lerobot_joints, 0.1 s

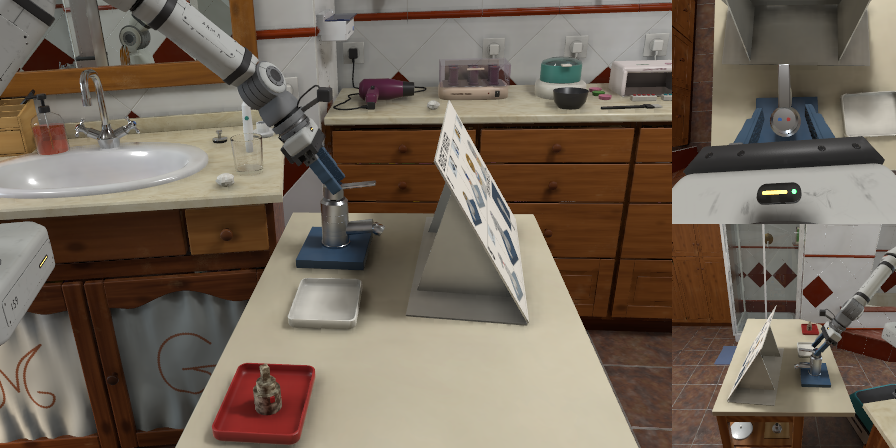R joints -17 36 96 -47 23 -110, 725 135 152, 56 -13 -82, -24 -97 0, 59. Torso joints 487. Camera 589 -966 533, 11 91 -39, 99 -14 -4
{"j1.pos": -17.0, "j2.pos": 36.1, "j3.pos": 96.3, "j4.pos": -46.8, "j5.pos": 23.5, "j6.pos": -109.7, "grip.pos": 54, "t1.pos": 486.6}

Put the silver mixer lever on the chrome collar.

{"j1.pos": -17.0, "j2.pos": 32.1, "j3.pos": 96.5, "j4.pos": -41.0, "j5.pos": 26.4, "j6.pos": -116.0, "grip.pos": 54, "t1.pos": 486.6}
